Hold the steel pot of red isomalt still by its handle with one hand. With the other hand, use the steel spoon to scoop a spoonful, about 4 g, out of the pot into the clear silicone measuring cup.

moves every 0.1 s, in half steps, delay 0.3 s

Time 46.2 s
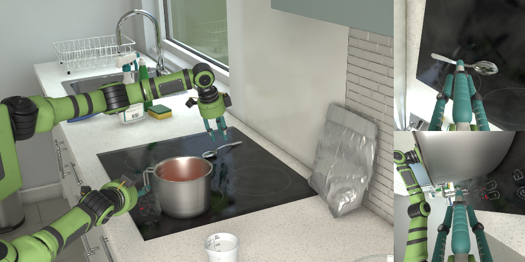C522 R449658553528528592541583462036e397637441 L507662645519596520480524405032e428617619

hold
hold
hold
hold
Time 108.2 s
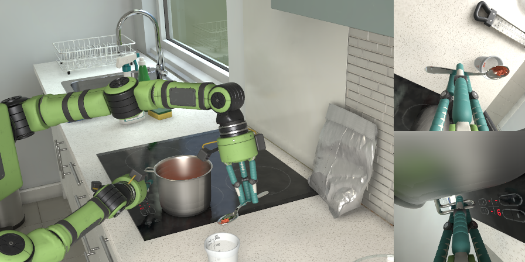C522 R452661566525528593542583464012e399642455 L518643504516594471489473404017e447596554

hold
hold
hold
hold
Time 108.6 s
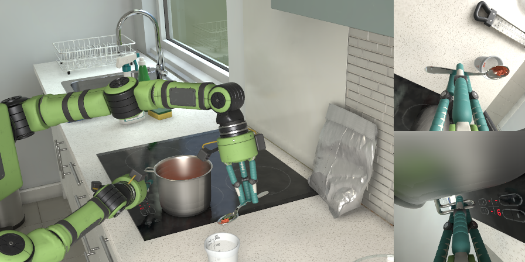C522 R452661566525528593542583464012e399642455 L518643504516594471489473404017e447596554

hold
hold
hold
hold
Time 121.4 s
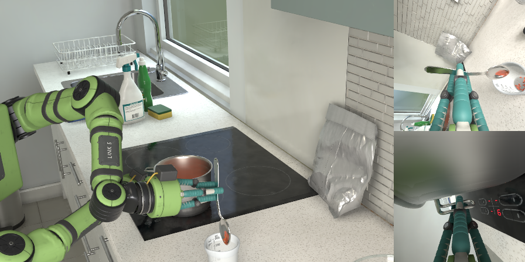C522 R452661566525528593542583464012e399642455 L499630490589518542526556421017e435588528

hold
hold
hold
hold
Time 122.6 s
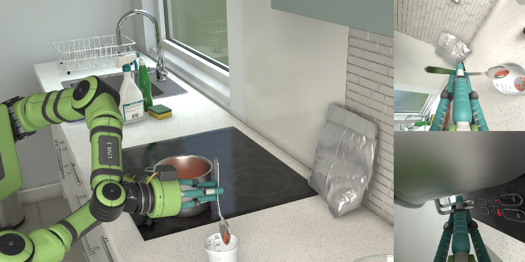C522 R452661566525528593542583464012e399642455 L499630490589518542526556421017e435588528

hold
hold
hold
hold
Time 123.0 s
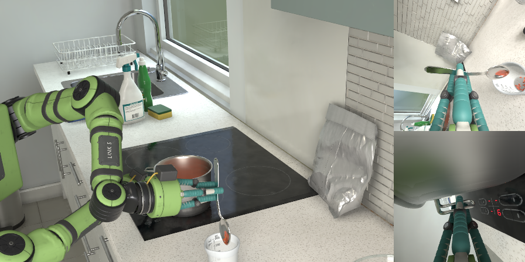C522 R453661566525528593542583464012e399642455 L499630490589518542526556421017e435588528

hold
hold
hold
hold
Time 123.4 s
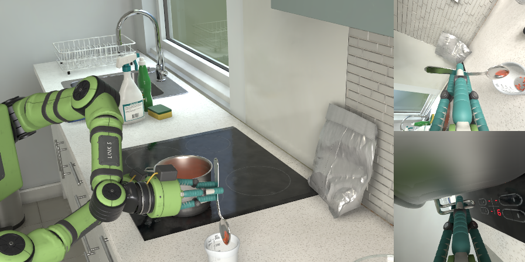C522 R452661566525528593542583464012e399642455 L499630490589518542526556421017e435588528

hold
hold
hold
hold
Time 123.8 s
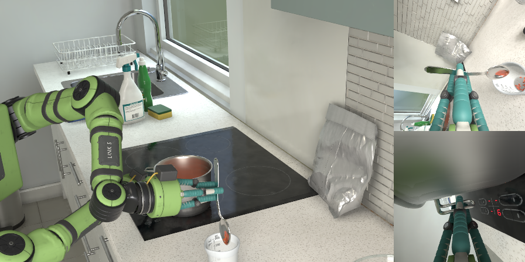C522 R453661566525528593542583464012e399642455 L499630490589518542526556421017e435588528

hold
hold
hold
hold
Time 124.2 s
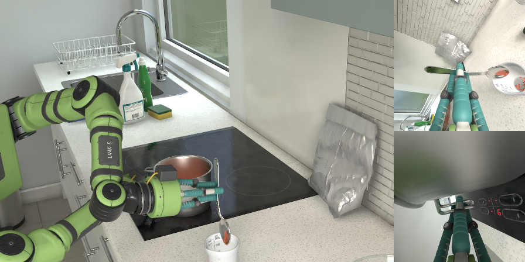C522 R453661566525528593542583464012e399642455 L499630490589518542526556421017e435588528

hold
hold
hold
hold
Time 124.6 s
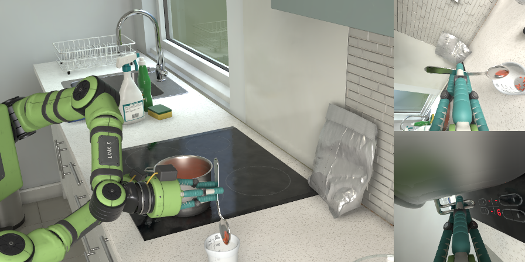C522 R453661566525528593542583464012e399642455 L499630490589518542526556421017e435588528

hold
hold
hold
hold
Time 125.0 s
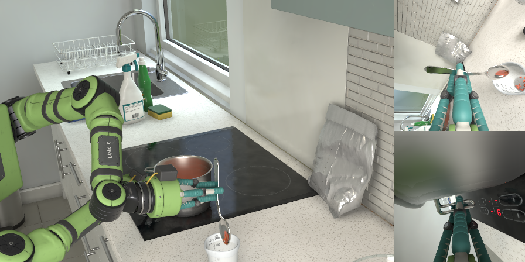C522 R453661566525528593542583464012e399642455 L499630490589518542526556421017e435588528

hold
R500500500500500500524 L500486500498496501500
L500470502491494504500
L499448512482488508500
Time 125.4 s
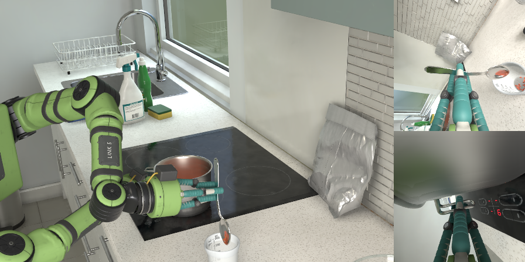C522 R453661566525528593542583464012e399642455 L499630490589518542526556421017e435588528

L499440533473482512500
L497456573463476516500e517450570
R500500500 L497484610459472519500e527454605
R498496489 L497506639456470521500e533462633
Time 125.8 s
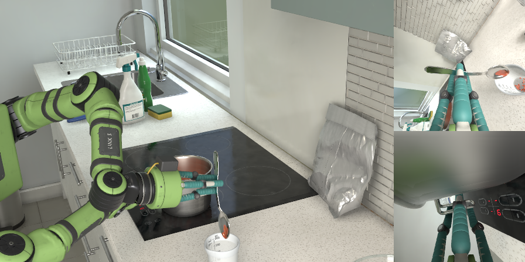C522 R453661566525528593542583464036e399642455 L499625491587524544527551419017e435586529

R494492474 L496518651456470521500e532476647
R487484450 L495520653456470521500e524486655
R480480428 L494520651456470521500e513496659
R468472406e477476404 L492520650456468521500e502506661
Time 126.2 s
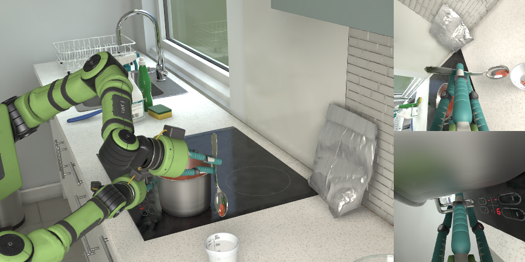C522 R452661565525528593542583464036e399642455 L498622509576544549536535413017e439578544

R459464392e464474389 L492520648456470521500e490514660
R451460382e451472382 L494522649456470521500e478524657
R446458379 L494520649457470519500e467532650
R442458380 L494520649459472519500e459540642
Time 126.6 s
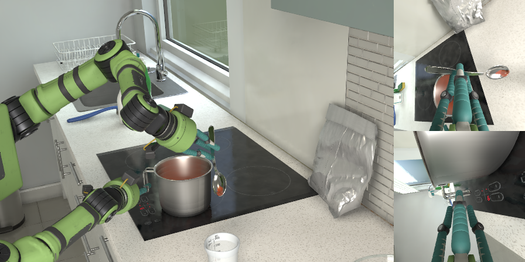C522 R449657553526528593542583463036e397639443 L498625534561564547547518414017e442577570

R443458384 L494518649461474518500e451544632
R448462398 L494520649463474518500e445548621
R456470414 L494520649463476516500
R466478435 L494522649465476517500
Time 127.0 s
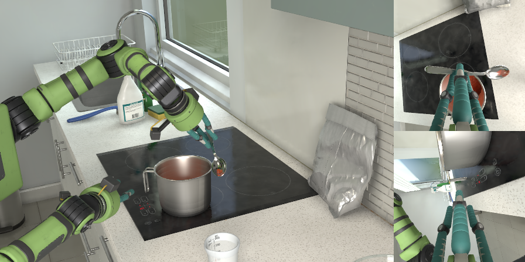C522 R440650532526528592542583463036e387634424 L497628560545581537560503420017e438581596

R478484454 L496522649468478515500
R487490475 L497520647470478514500
L497520647473480512500
L497520647473482512500
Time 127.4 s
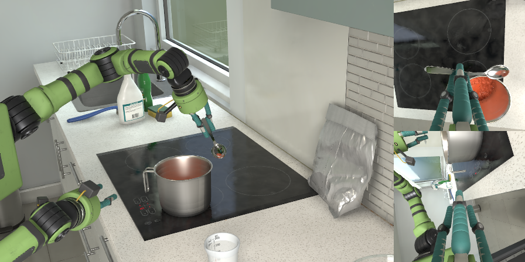C522 R433645518526528592542583463036e375633411 L497632585532592524571494430017e429590616

L496522649473482512500
L496522649475482513500
L497524645475482511500
L498534633479484510500
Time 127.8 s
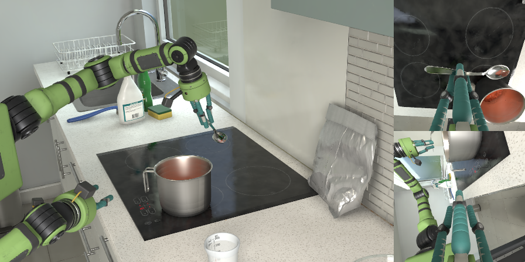C522 R431644516525528593542583464036e372633409 L497635609522597510579488440017e421598625

L497546618482486508500
L499570592486488507500
L502600562491492504500e522516483
L504616534
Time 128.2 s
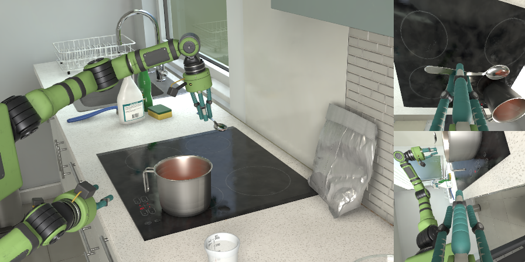C522 R431644516525528593542583464036e372633409 L496640633515599497586486450017e420600626

L505614515
L503596505500498500500
L502578499
L503560497
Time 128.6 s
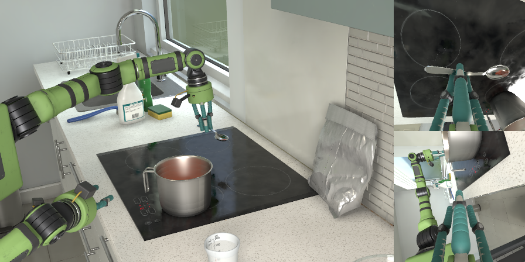C522 R432644516525528593542583464036e372633409 L497656644512599492588486455017e424602623

L505548495
L505532497
L502518499500500500515
hold
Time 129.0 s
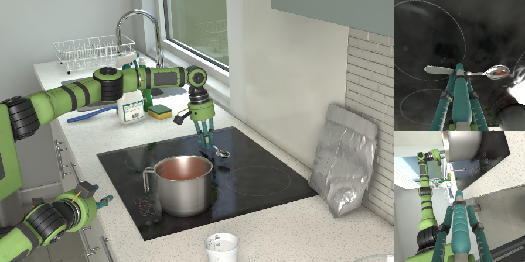C522 R431644516525528593542583464036e372633409 L497669644512599492588486455017e425607623

hold
hold
hold
hold
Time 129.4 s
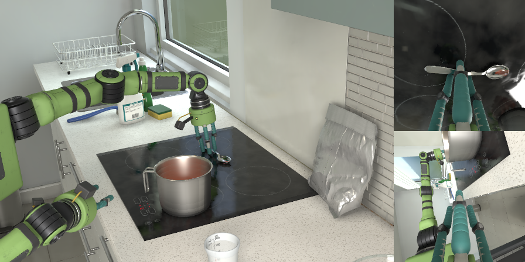C522 R431644516525528593542583464036e372633409 L497672644512599492588486455033e426608622

hold
L500500500
hold
hold
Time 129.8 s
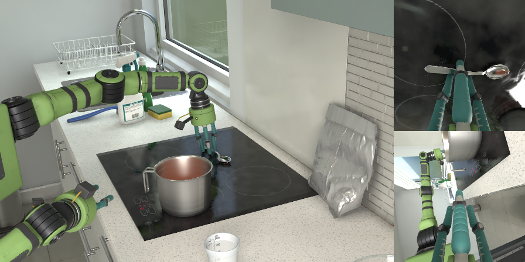C522 R431644516525528593542583464036e372633409 L497672644512599492588486455033e426608622

L498484500
L496466501
L493434504
L490410506
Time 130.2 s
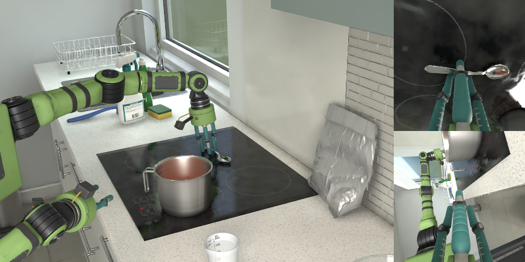C522 R431644516525528593542583464036e372633409 L497672644512599492588486455033e426608622

L490382506
L492366498500502500500
L491368467501506502500e495452497
L490384430503514505500
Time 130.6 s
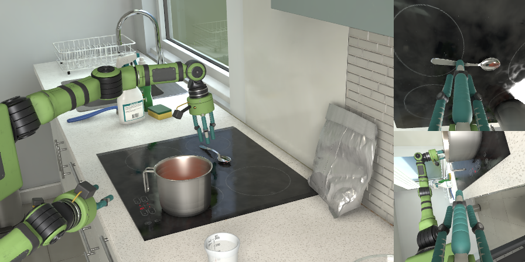C522 R431644516525528593542583464036e372633409 L496661644513599492588485455033e424606624

L486420392507520506500
L484452365506524508503
L481476350506528508500
L480486346506528508500
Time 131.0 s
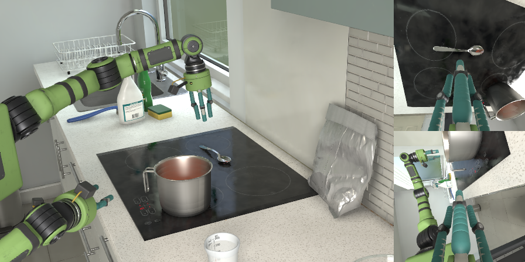C522 R431644516525528593542583464036e372633409 L495640638511599492586486451033e423599624

L481490342506530508500e514482485
L481490342506530510500
L479488341504530509500
L480492346504528509503
